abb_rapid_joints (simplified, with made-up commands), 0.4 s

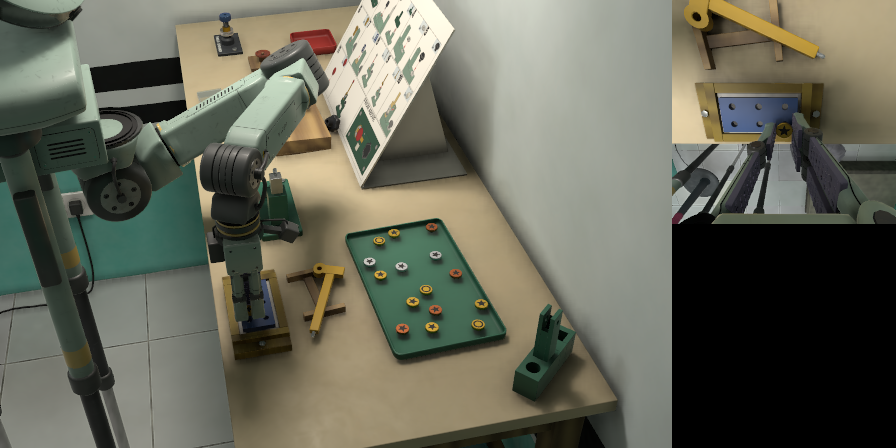R joints -7 110 69 126 61 94 -118, 387 -306 62, 1 0 -100, -10 -99 0, 20. Torso joints 575. Base. Camera 245 -1261 939, 23 76 -61, 95 -30 -2
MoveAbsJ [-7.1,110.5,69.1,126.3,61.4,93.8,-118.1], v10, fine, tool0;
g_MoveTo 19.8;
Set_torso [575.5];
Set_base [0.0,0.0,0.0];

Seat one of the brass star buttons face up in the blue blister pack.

MoveAbsJ [-7.1,109.8,70.1,126.8,62.3,92.9,-118.0], v30, fine, tool0;
g_MoveTo 15.9;
Set_base [-0.2,0.3,0.0];
